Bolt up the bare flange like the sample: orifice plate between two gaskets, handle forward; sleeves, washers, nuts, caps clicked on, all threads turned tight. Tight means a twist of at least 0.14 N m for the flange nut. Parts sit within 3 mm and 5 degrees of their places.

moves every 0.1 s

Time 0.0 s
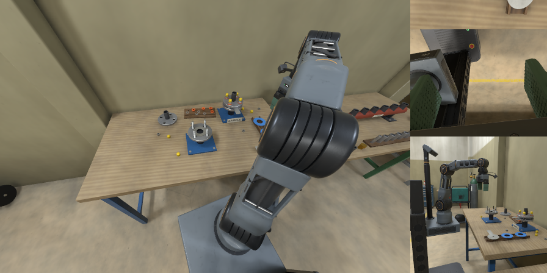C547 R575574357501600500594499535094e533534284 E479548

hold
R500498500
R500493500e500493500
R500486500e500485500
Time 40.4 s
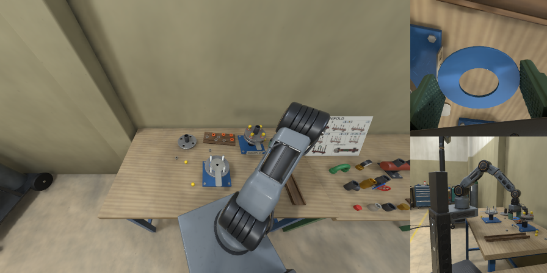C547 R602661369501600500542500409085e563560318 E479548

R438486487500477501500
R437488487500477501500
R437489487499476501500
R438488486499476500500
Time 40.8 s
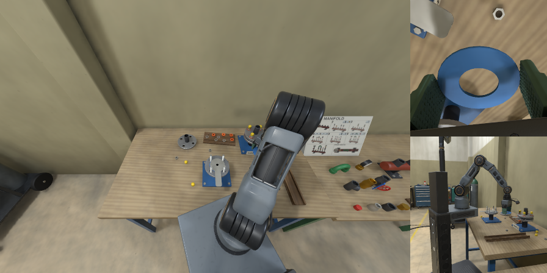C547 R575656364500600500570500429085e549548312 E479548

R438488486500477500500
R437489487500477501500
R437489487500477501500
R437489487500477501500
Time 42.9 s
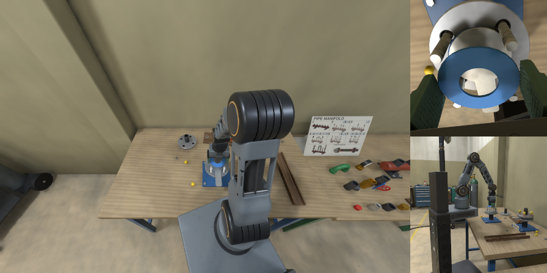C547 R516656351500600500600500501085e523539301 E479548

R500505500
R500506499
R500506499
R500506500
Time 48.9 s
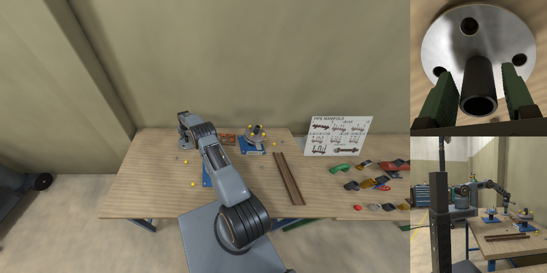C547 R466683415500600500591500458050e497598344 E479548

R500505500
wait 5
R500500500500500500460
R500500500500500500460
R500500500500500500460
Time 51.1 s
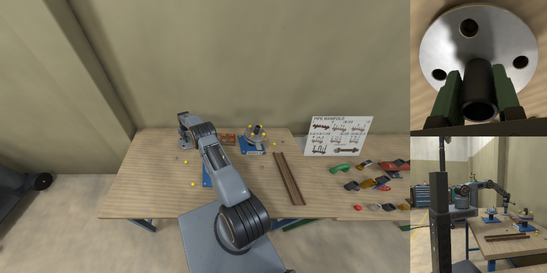C547 R466683414500600499591499458032e497598343 E479548

R499456502501501500500
R500445501501503500500
R500440500501504500500
R502440498501505501500
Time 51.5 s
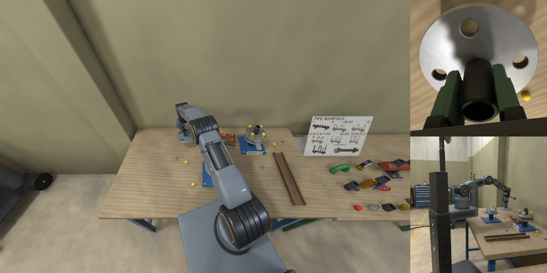C547 R466664414500600500589500455032e498587341 E479548

R507444492500505501500
R512448485500505500500
R520455476500504500500
R525464468501504500500
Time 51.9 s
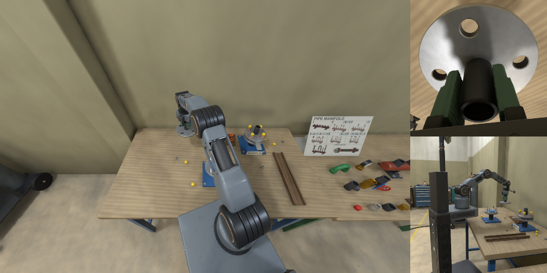C547 R471645409500600500586500448032e502570334 E479548

R529474463500505500500
R531480460500505500500
R532487459500505500500
R532491459500504500500
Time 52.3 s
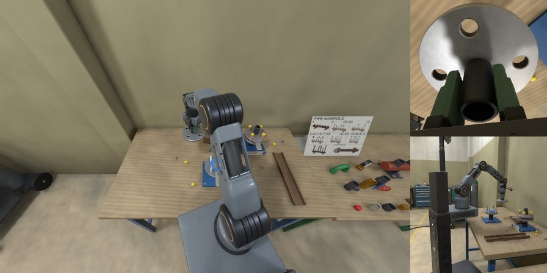C547 R483639392500600500582501442032e510552321 E479548

R532493459500504500500
R532493459500505500500
R532493459499505499500
R532493459499505499500
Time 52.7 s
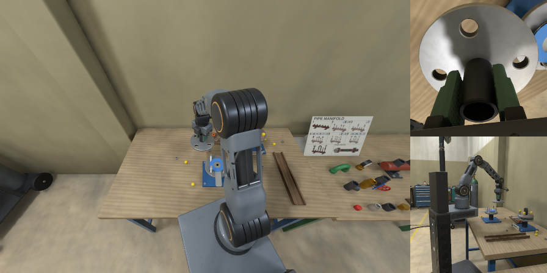C547 R497639375500600500578500437032e517542307 E479548

R532494460500505500500
R532494460500505500500
R529494463500504500500
R525495467500503500500
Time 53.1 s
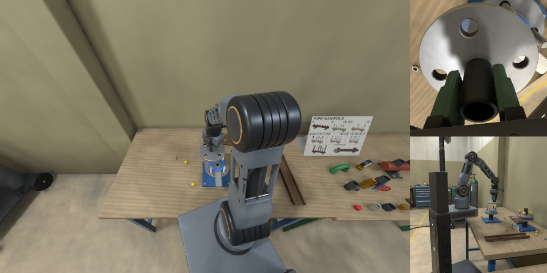C547 R510639358500600500573500432032e522536293 E479548

R519499476500503500500
R514501483
R507502492500501500500
R502500497
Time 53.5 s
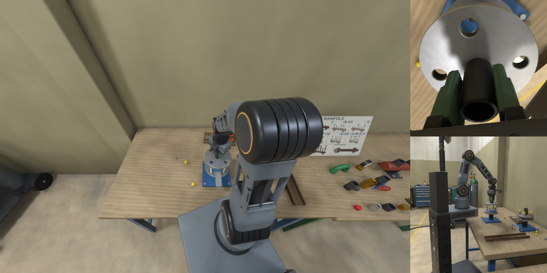C547 R516641351500600500571500430032e524535288 E479548

R500498500
hold
hold
hold
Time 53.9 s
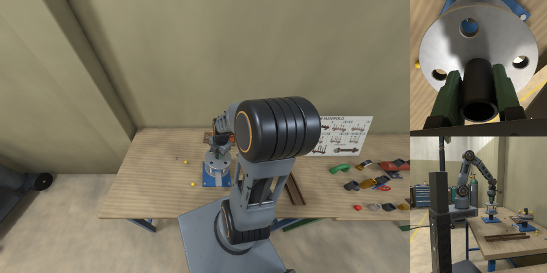C547 R516642351500600500571500430032e524535288 E479548

R500503500
R500512500
R500517499
R500517499
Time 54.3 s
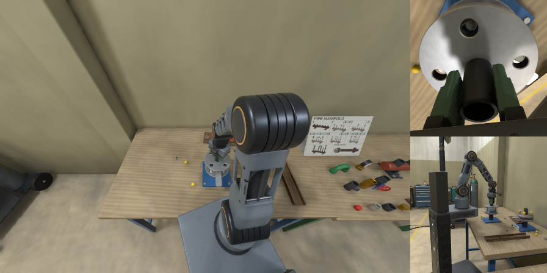C547 R516649351500600500571500430032e524536293 E479548

R500514499
R500511499
R500506499
R500502499
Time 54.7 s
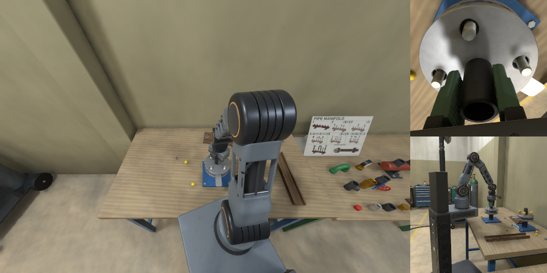C547 R516655351500600500571500430032e523538299 E479548

hold
hold
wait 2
R501495499
R501496499
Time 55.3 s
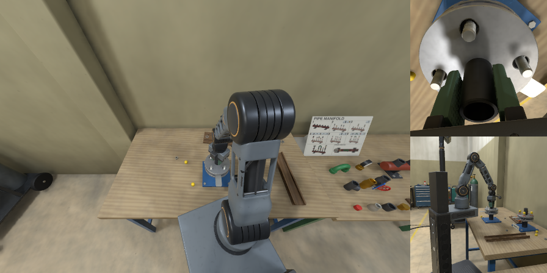C547 R516656351500600500571500430032e523538300 E479548

R501497499
R500497500
R500497500
R500497499
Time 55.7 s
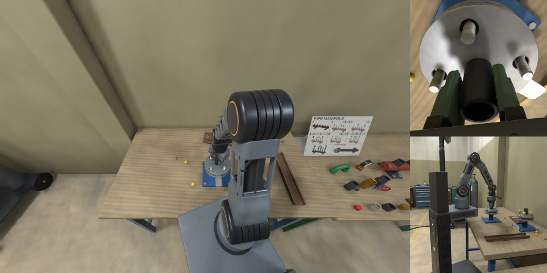C547 R516656351500600500571500430032e523539301 E479548

R500498499
R500499499
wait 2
R500495500500500500500
hold
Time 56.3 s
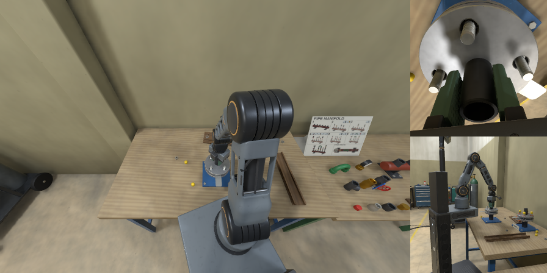C547 R516657351500600500571500430032e523539301 E479548

hold
hold
R500500500500500500510
R500500500500500500507
hold
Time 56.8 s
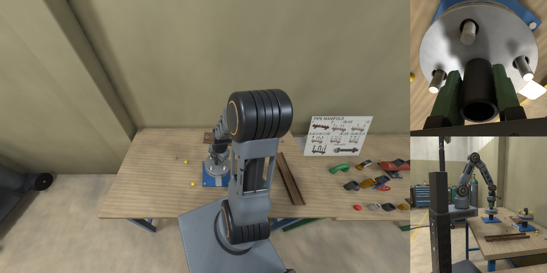C547 R516657351500600500571500430032e523539302 E479548

hold
hold
hold
R500496499
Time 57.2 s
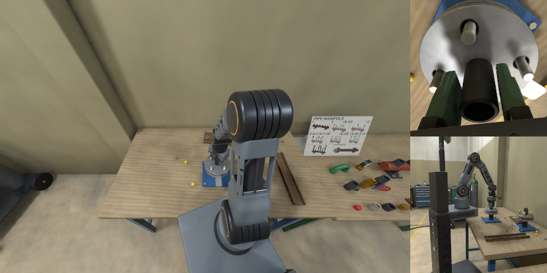C547 R516657351500600500571500430039e523539301 E479548

R500485499500501500500
R500471500
R501456501500501500500
R502451509500501500500
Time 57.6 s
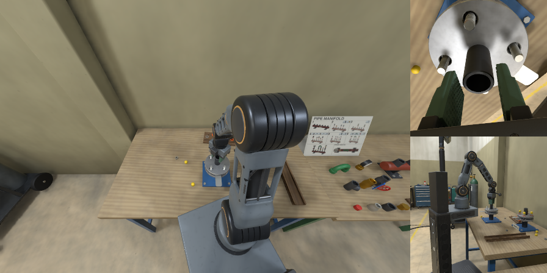C547 R516648351500600500571500429039e524536292 E479548

R505458526500501500500
R508477542500501500500
R510503551499502500500
R511523553
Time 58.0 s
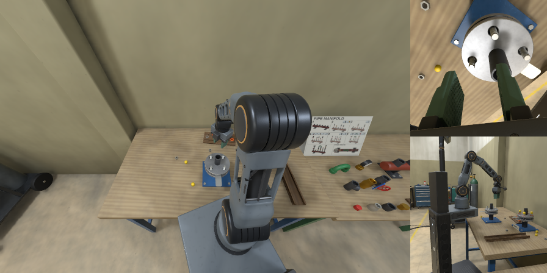C547 R518634363500600500569500428039e525537297 E479548

R511533552500501500500
R510537551501502500500
R510538550
R510539550
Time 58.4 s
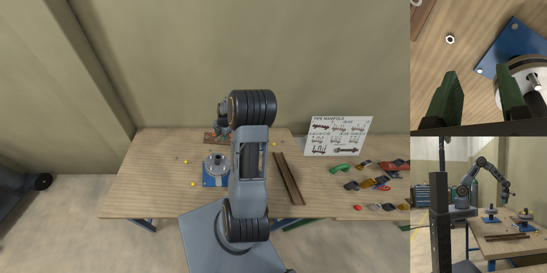C547 R523649387500600499567500426039e526549320 E479548

R510539550501501500500
R510539549501502500500
R510538549
R510538548501502500500
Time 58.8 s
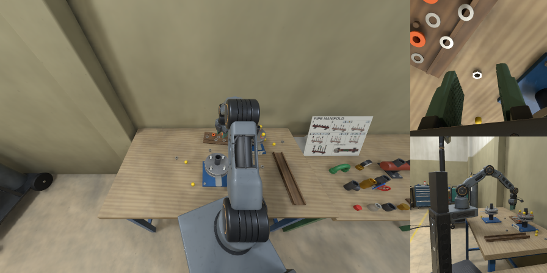C547 R528665408500600500566500425039e528568338 E479548

R509536545
R508531538
R506522527
R504514517501501499500
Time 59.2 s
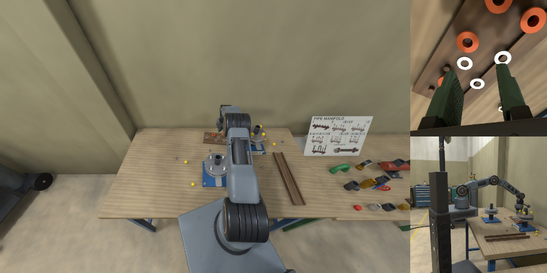C547 R531677424500600500565500424039e529590348 E479548

R502508510
R500504505
R500502502
hold
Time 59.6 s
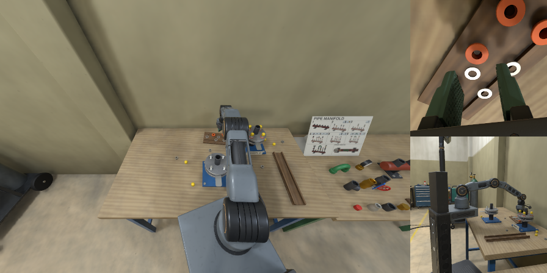C547 R531679427500600500564500423039e529595349 E479548

hold
hold
R504507503
R508515506
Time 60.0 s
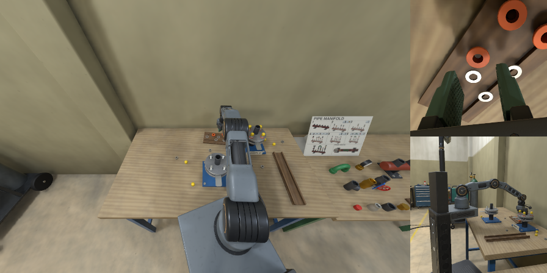C547 R533681428500600500564500423039e530596350 E479548

R508518505
R505515503
R501510501
R500507501
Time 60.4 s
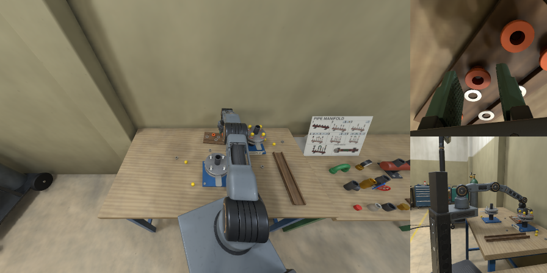C547 R534687429500600500564500423039e531604351 E479548

hold
hold
hold
R500500500500500501461
hold
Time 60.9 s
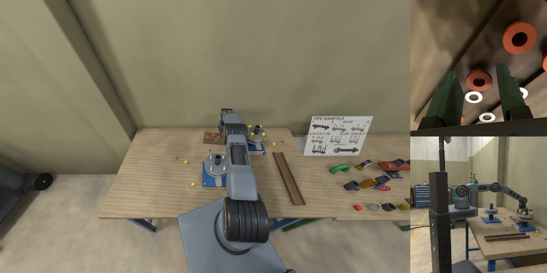C547 R534687429500600500564500423039e531604351 E479548

hold
hold
hold
hold
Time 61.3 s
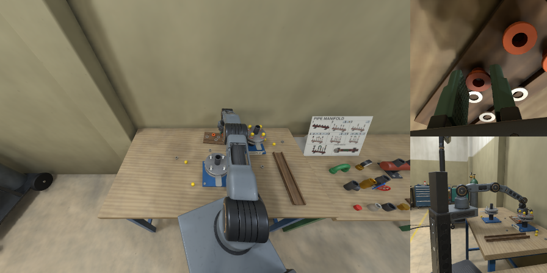C547 R534687429499600500564501423027e531605351 E479548

hold
hold
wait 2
R500487500
R500474497
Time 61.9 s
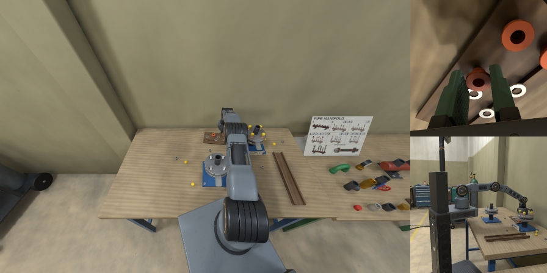C547 R534684429500600501564501423026e531603350 E479548

R498466484
R496468469
R494470456499501499500
R493472449
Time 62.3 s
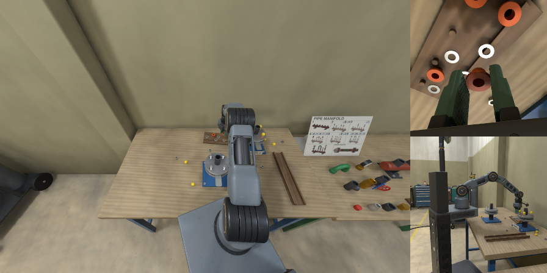C547 R532671415500600500564500423026e530580344 E479548

R492473445499501500500
R492473444
R493473444499501500500
R493473445499501500500
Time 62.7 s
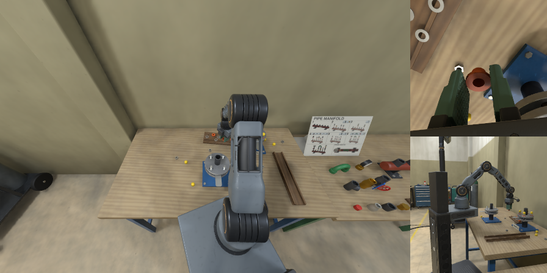C547 R529659391500600500563500422026e528557329 E479548

R492473445
R492473445499501500500
R493476448
R494480452499501500500
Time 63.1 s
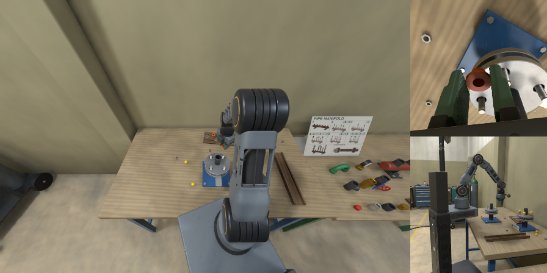C547 R526649369500600500562500422026e527542310 E479548

R495489464
R496498477
R498504489
R500505496500501500500
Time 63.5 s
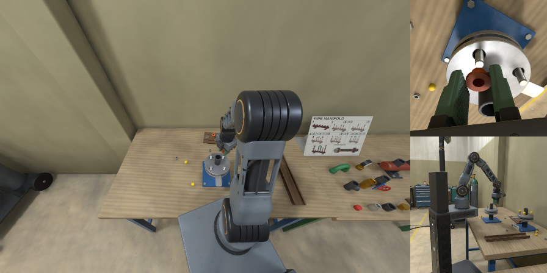C547 R525648360500600500562500421026e526538300 E479548

R500503499
hold
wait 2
R500501500
R500503500
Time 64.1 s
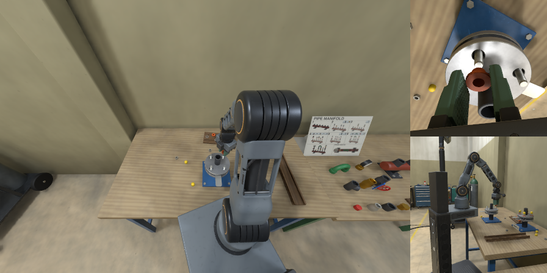C547 R525649360500600500561500421026e526538301 E479548

R501505500
R501506500
R500506500
R500506500
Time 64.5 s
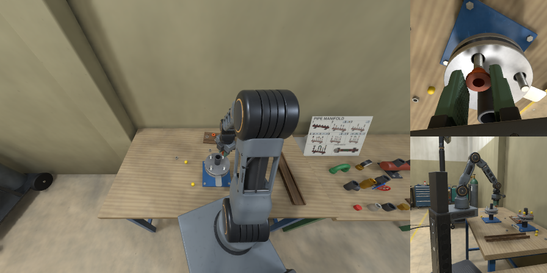C547 R525651360500600500561500421026e526539302 E479548

R500506500
R500506500
R500506500
R500506500
